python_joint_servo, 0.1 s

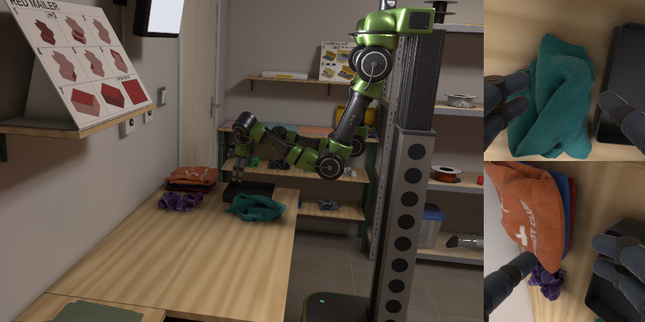R joints 5 -6 103 61 -27 126, 612 -172 131, 63 30 -72, -71 -15 -68, 46, tips 0 -32 145, 12 31 146, -12 31 146. L joints -4 11 106 40 -101 108, 540 123 151, 11 0 -99, 5 -100 1, 59, tips 0 38 145, 12 -37 147, -12 -38 147. Torso joints 655. Base. Camera 251 1793 678, 16 -95 -27, -98 -18 4
right.servo_j([0.082, -0.110, 1.804, 1.070, -0.474, 2.194])
right.gripper.move(0.046)
right.move_thumb(0.000, -0.032, 0.145)
right.move_index(0.012, 0.031, 0.146)
right.move_middle(-0.012, 0.031, 0.146)
left.servo_j([-0.062, 0.189, 1.842, 0.707, -1.770, 1.881])
left.gripper.move(0.059)
left.move_thumb(0.000, 0.038, 0.145)
left.move_index(0.012, -0.037, 0.147)
left.move_middle(-0.012, -0.038, 0.147)
torso.move(0.655)
base.move(0.000, 0.000, 0.000)

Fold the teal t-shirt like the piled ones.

right.gripper.move(0.047)
right.move_thumb(0.000, -0.033, 0.145)
right.move_middle(-0.012, 0.032, 0.146)
left.servo_j([-0.067, 0.179, 1.853, 0.705, -1.766, 1.886])
left.gripper.move(0.053)
left.move_thumb(0.000, 0.034, 0.145)
left.move_index(0.012, -0.033, 0.147)
left.move_middle(-0.012, -0.034, 0.147)
